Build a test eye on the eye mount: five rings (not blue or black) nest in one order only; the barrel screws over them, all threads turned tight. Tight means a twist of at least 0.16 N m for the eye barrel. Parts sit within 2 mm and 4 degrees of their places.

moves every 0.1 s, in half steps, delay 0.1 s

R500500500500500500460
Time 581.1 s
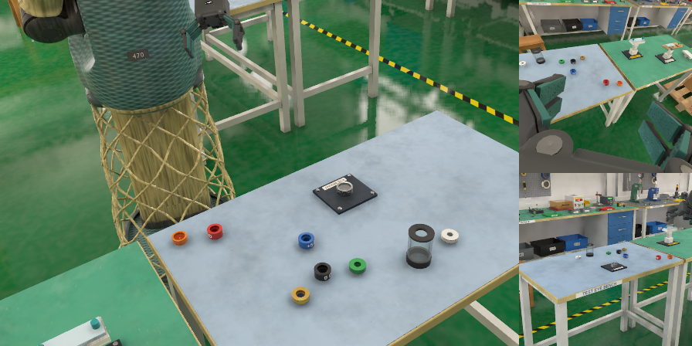C536 R457636557498556417401512511112e389521553

R495510487503498501460
R489524465504494502460
R479540440506490503466
R475552425512486505500
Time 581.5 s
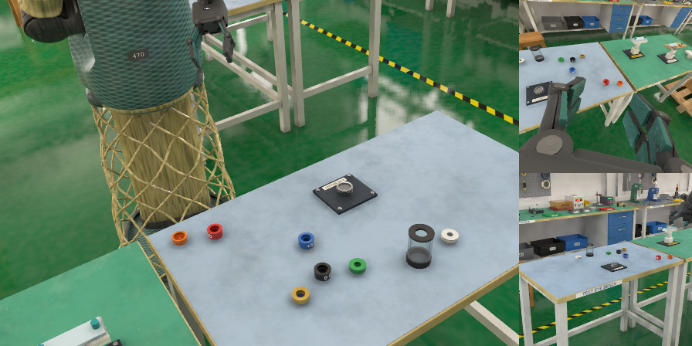C536 R455639552500557418401511508065e387522550

R472556419515482505500
R471558418515480505500
R471558418516478507500
R471558418517478509500
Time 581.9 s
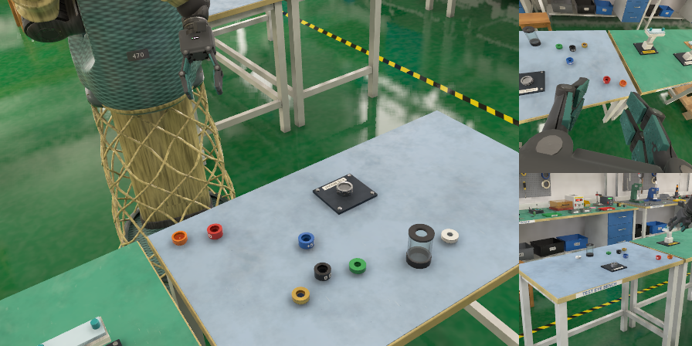C536 R449652534508566425400506495061e375529533

R471558418517476509500
R471558418518476508500
R471558418518476508500
R471556418518476508500
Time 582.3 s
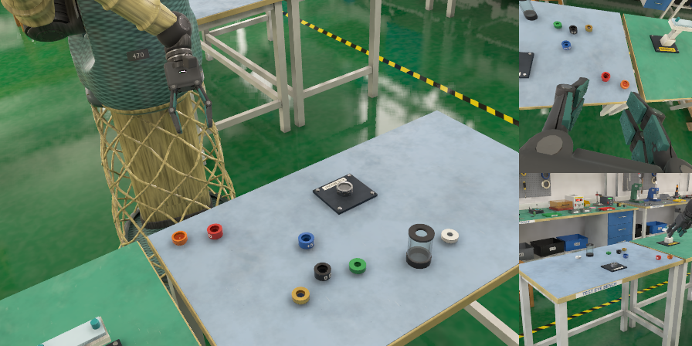C536 R443665515515576437402501478061e357539518

R471556418518476508500
R471558418516476507500
R471558418516478507500
R471558418516480507500
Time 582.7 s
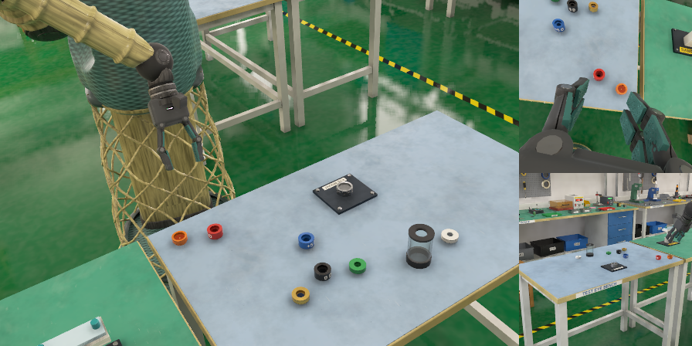C536 R436678497520584450408499461061e339549508

R473560421515480505500
R476564424513482506500
R483564438510486506500
R492562458509490504500
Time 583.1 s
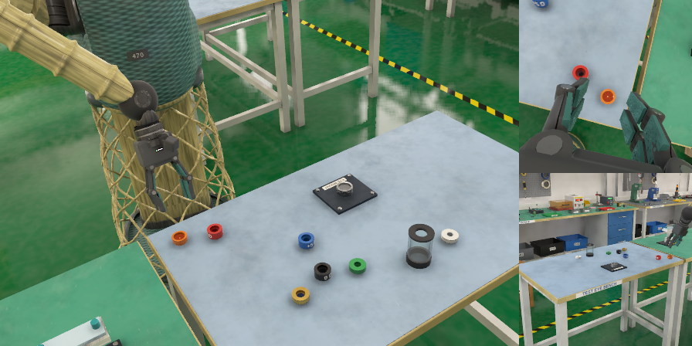C536 R431692479522590463415499448061e330558502

R499542478505494501500
hold
R501500502
hold
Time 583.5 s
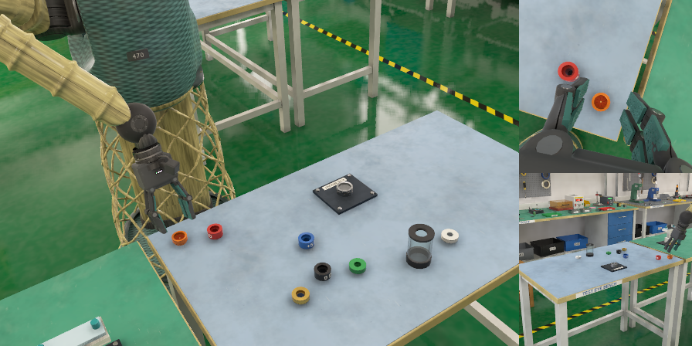C536 R430699475522592467417501445061e331565499

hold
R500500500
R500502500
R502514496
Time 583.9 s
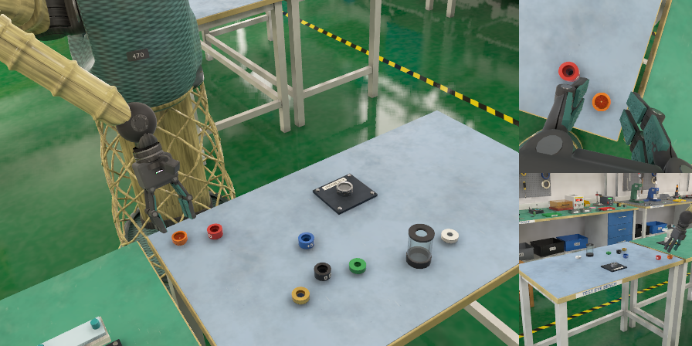C536 R430699475522592467417501445061e331565499

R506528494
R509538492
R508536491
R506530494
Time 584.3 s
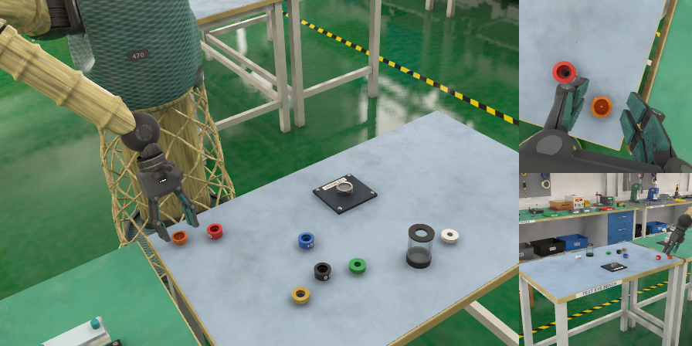C536 R432706473522592467417500445061e333569496

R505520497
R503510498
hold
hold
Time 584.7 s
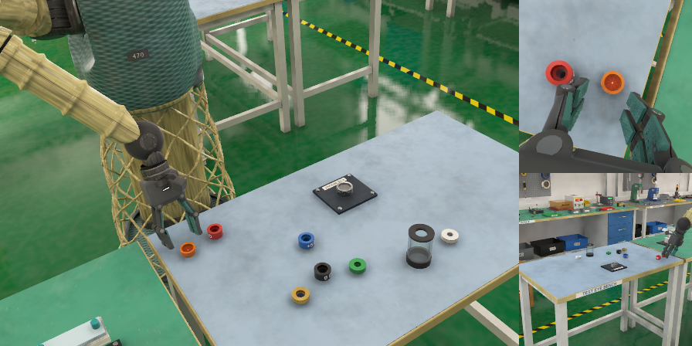C536 R433710472522592467417500445061e335573495

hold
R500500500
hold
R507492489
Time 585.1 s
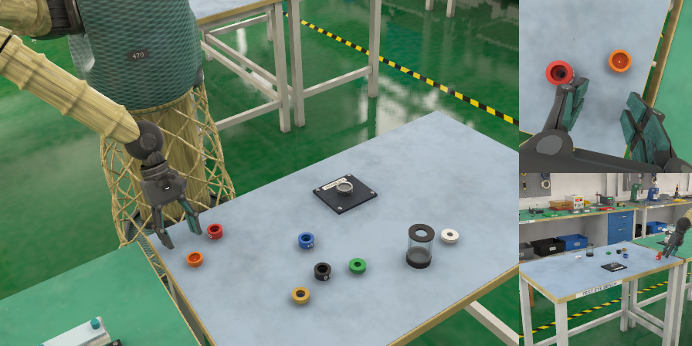C536 R433710472522592467417500445061e335573495

R516482472
R526472453497500499500
R534464439
R533462441497500499500
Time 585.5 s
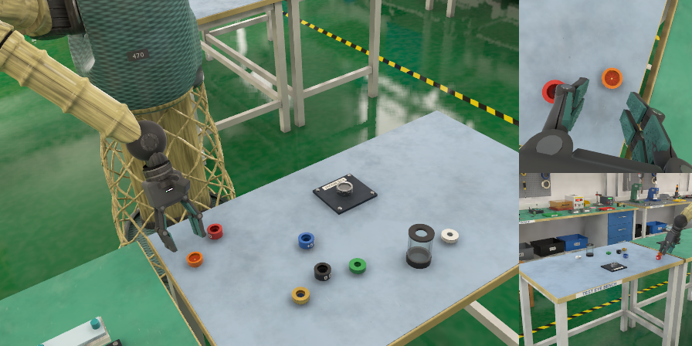C536 R437705465523591466416500445061e337571495

R529466451
R518478467
hold
hold
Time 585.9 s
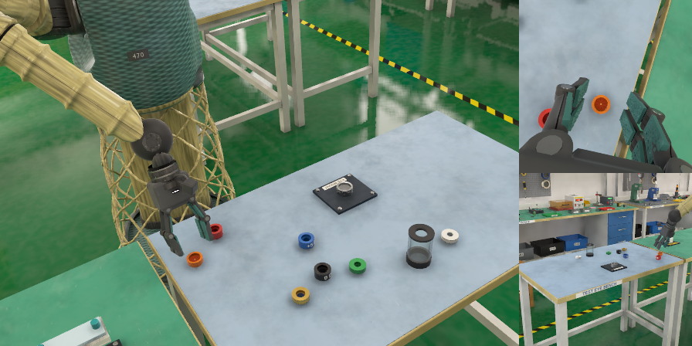C536 R442699455523591466416500445061e340570496

hold
R502502499
R503522498
R507542496
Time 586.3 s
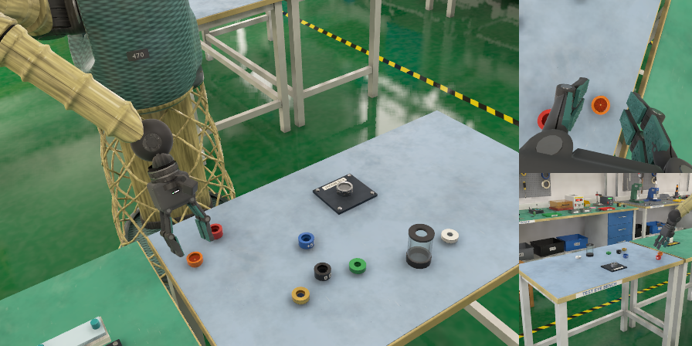C536 R442700455523591465416500445061e340570496

R508548493
R506540494
R502520499
hold
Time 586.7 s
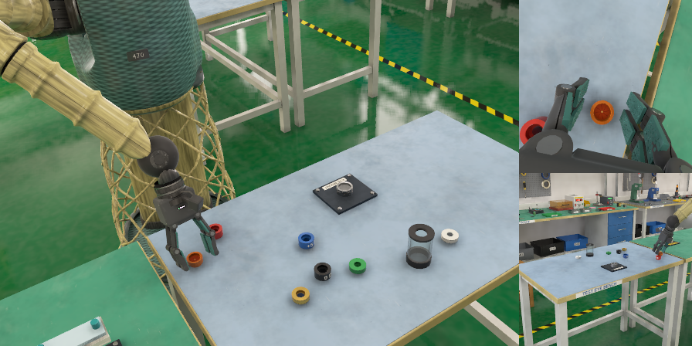C536 R443709454523591466416500445061e344576493

R500498500
hold
R500500500500500500465
hold
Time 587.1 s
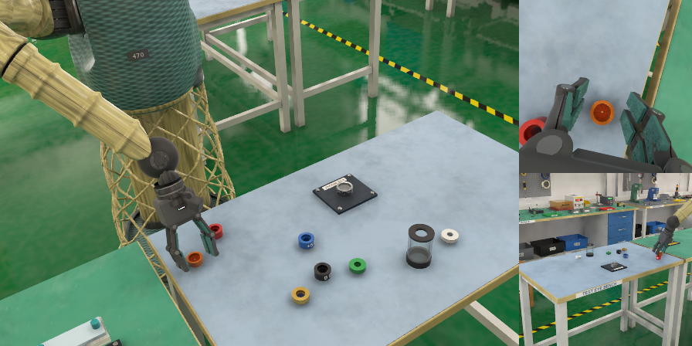C536 R443709454523591465416500445061e344577493

hold
hold
hold
hold
R503494501
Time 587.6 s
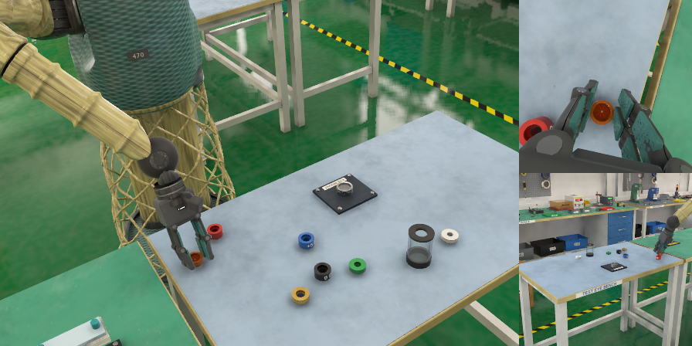C536 R443709454523591465416500445034e344577493

R506472503500498500500
R516452512500494500500
R540450530500492500500
R568462546500490500500
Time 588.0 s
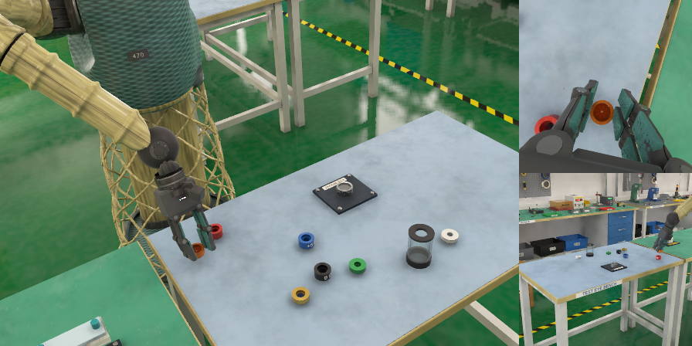C536 R446702456524591466418500443034e343573495

R583480556500488500500
R588494560500486500500
R586498561500486500500
R585500559500484500500
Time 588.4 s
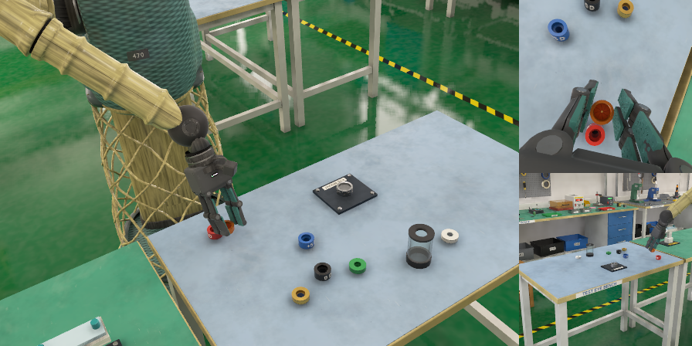C536 R464698468527591468424500435034e355571497

R587500558499484498500
R587500558499484498500e568508514
R586500561500482500500e569508515
R586502561500484500500
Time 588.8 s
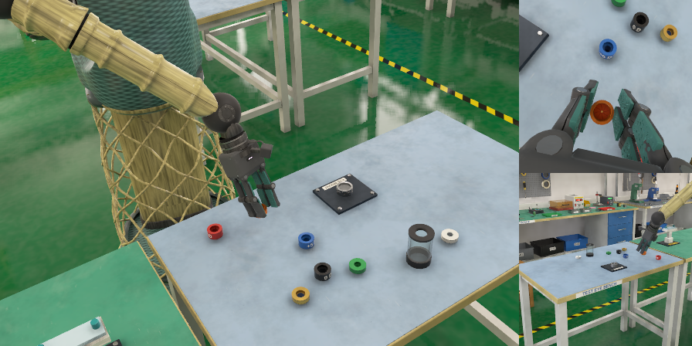C536 R483699481530591471432499426034e370572499

R585502559501484497500
R585502559501484497500
R585498559500486500500
R585500559500486500500
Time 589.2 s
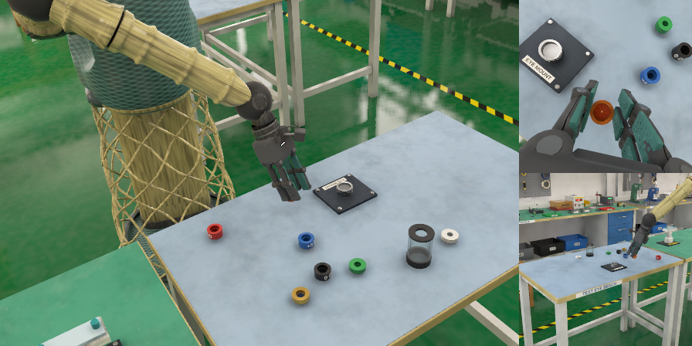C536 R502699494534591476442500419034e385576502

R586500561499486498500
R581500555499488498500
R567500547499492498500
R551502535500494500500
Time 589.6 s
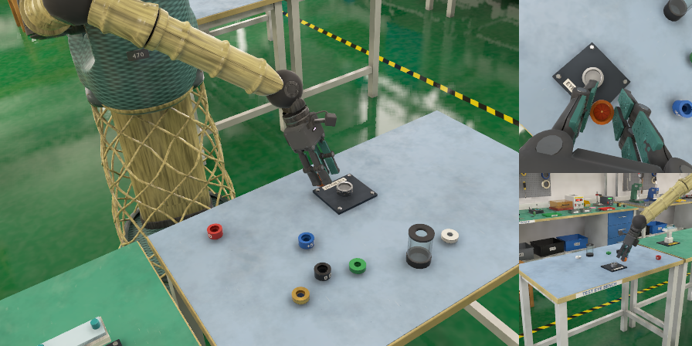C536 R521699507536591479450499414034e399581507

R526500517
R507498505
R497498499501500497500
hold
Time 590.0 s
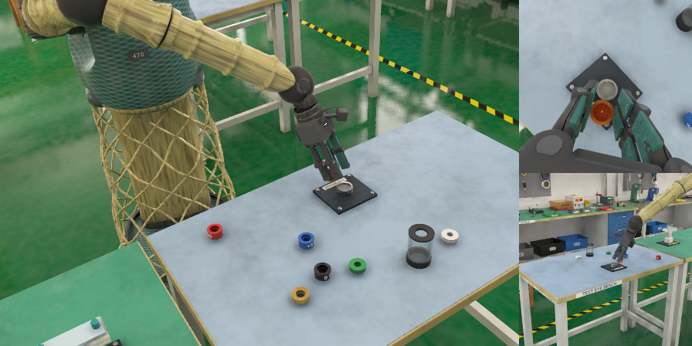C536 R526699510536591479451500413034e405584510

hold
R510500494
R521500488
R529504483
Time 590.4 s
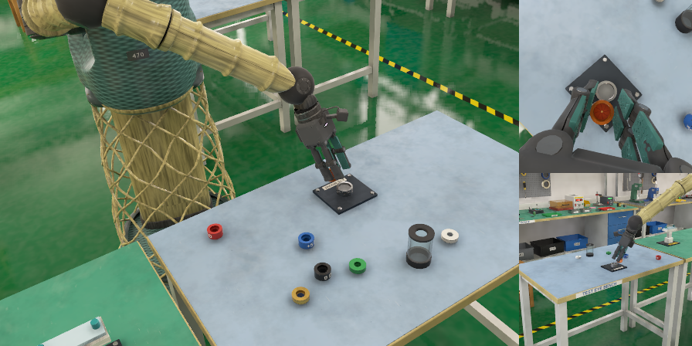C536 R527699509537591480451500413034e404585510

R531506482
R526506485
R518506492
R510508497
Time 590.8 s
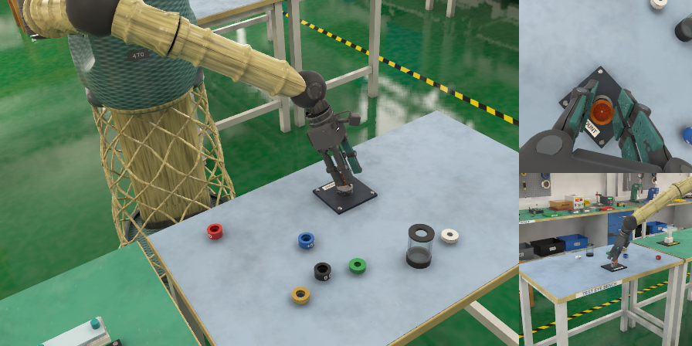C536 R533701506536591480451500413034e408590510

R503508498
R502510499
R500510500
R500510500
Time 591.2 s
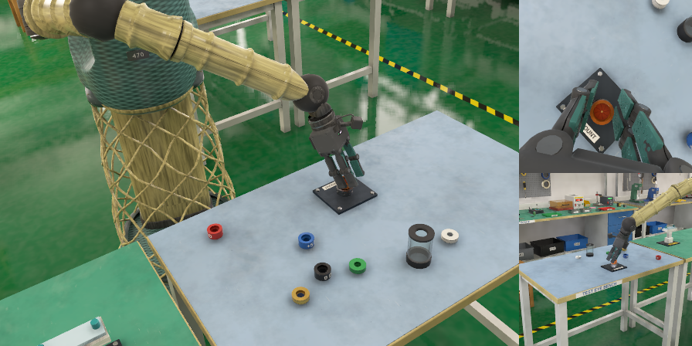C536 R534703505537591480451500413034e409592510

R500510500
hold
hold
R500502500500500500526
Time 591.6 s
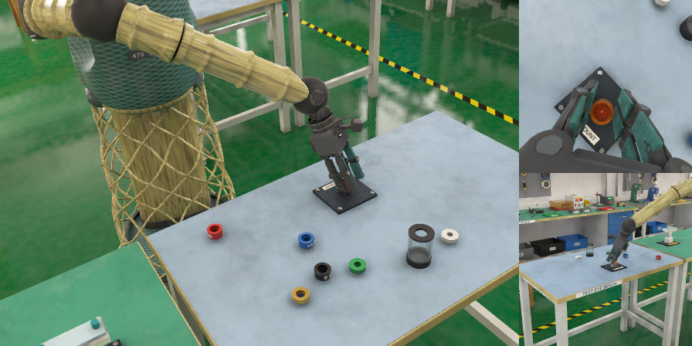C536 R534704505537591480451500413034e409593510

hold
hold
hold
R498494501
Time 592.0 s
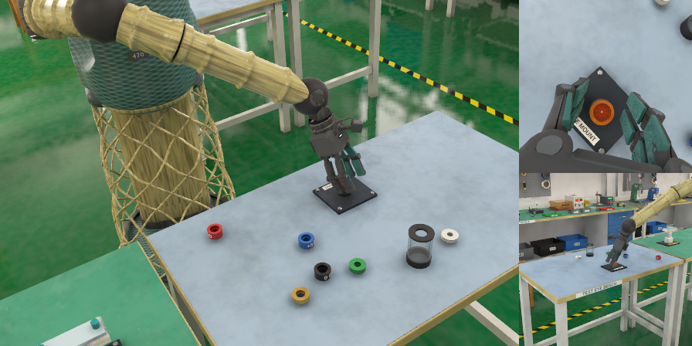C536 R534705505536591480451500413061e410593510

R490474499500502500500e492474502
R477452492500504500500
R448450482500508500500
R418464471501510502500
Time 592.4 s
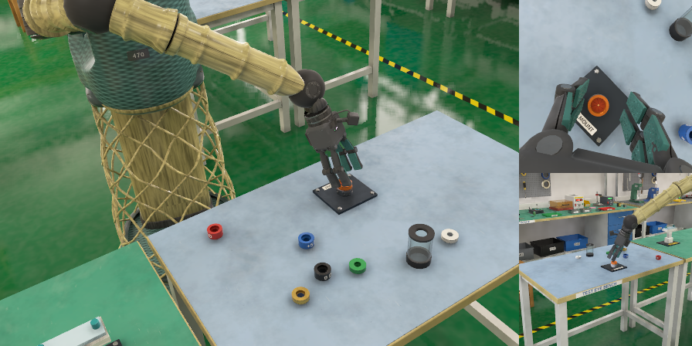C536 R530698504536591479449500414061e407588510

R405478467501510502500
R400490468500512500500
R400496468501514502500
R399496466501514502500e432462486
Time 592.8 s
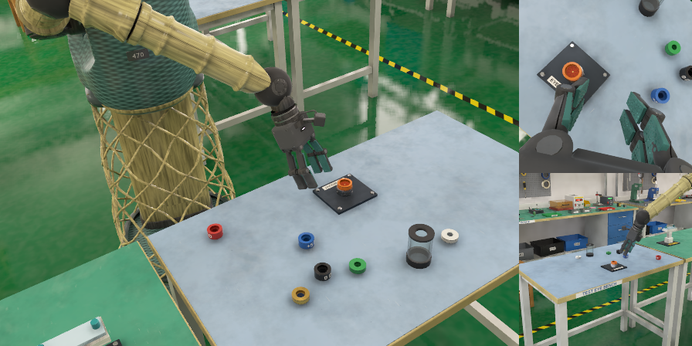C536 R509694497534591475442500419061e392577506

R398496467501514502500e431462489
R398496467501514502500e428466488
R399496466501514502500e427470489
R398498467501514502500
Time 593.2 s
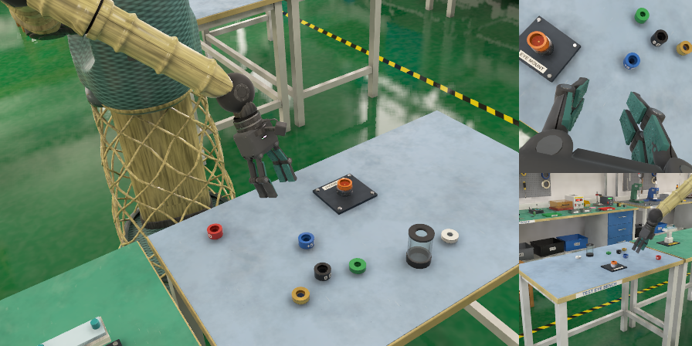C536 R487693490531591472434500425061e376569503

R400498468501512502500
R399498466501512502500
R399504466501512502500
R406512466501510502500
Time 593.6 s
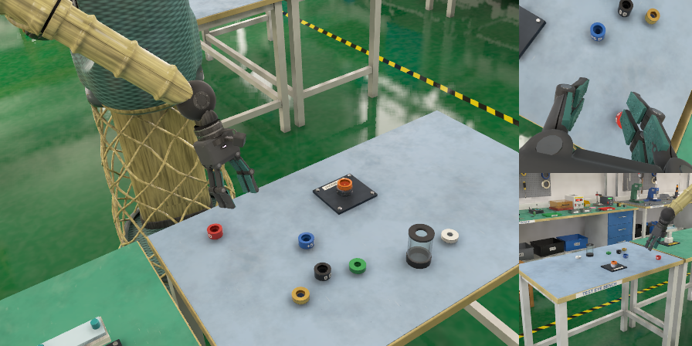C536 R464692482529591470427500432061e359564501

R433528472501508502500
R463538480499506503500
R485528490499504503500
R498508497
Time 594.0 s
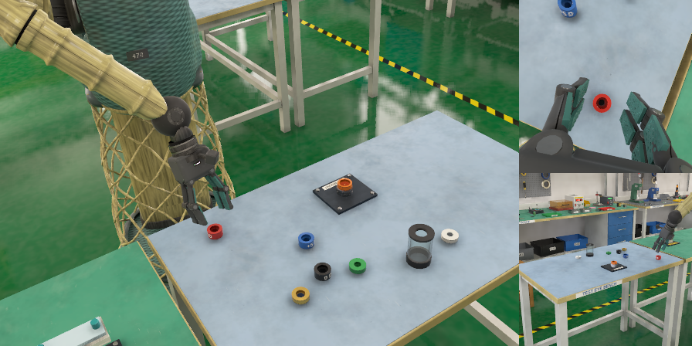C536 R452699477526591469423500436061e348565498

hold
hold
R505514497
R509530495
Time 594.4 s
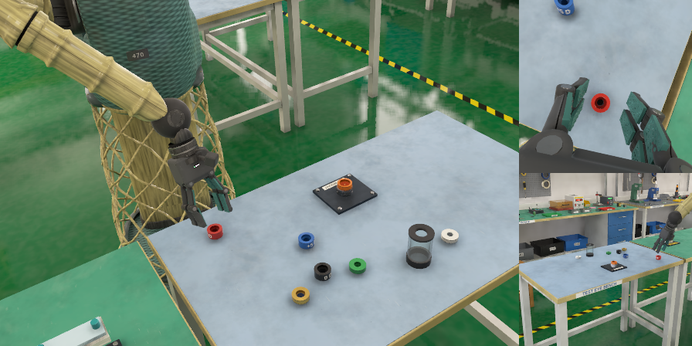C536 R451699476526591468423500436061e348566498

R510538494
R509536495
R506530494
R504524495
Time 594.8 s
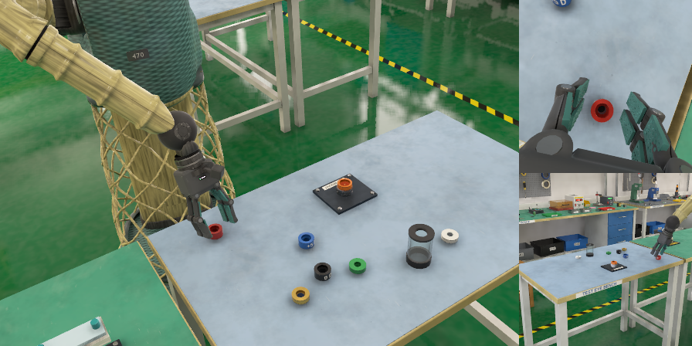C536 R454707475526591469423500436061e352572496

R503512498
hold
hold
hold
R500500500500500500465
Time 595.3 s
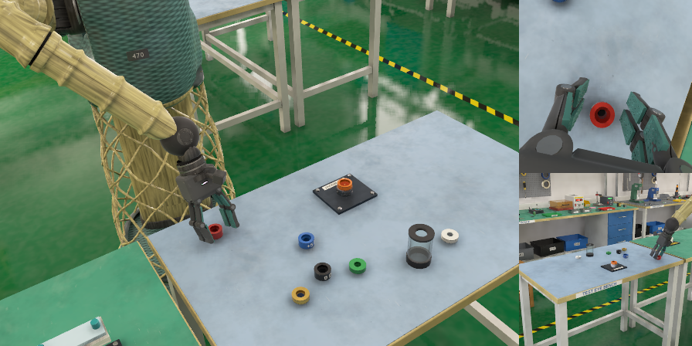C536 R454709475526591468423500436061e353574495

hold
hold
hold
hold
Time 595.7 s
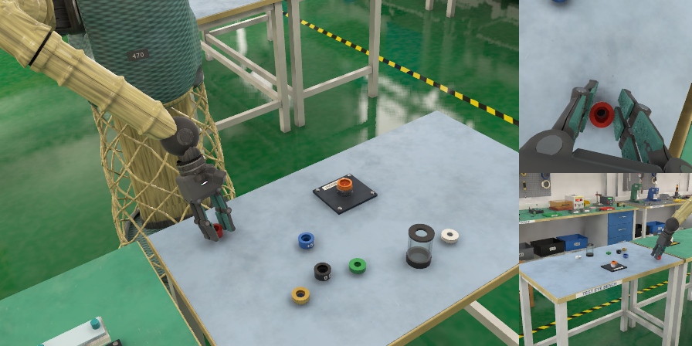C536 R454709474526591468423500436034e353574495

hold
R501496502
R507472505500498500500
R519448510500494500500
R550446522500490500500
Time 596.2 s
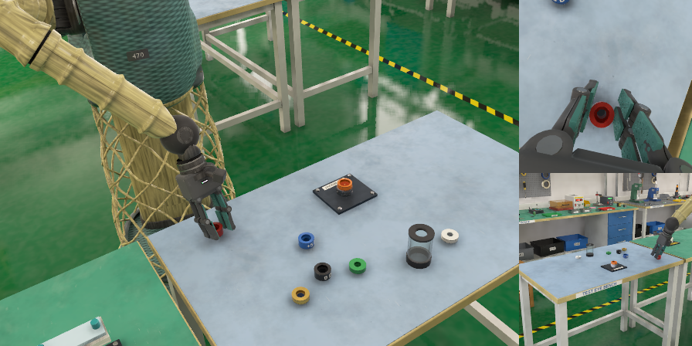C536 R455707475526591468423500436034e353573496

R579458537500488500500
R596476546500488500500
R599488547500486500500
R597494548500484500500
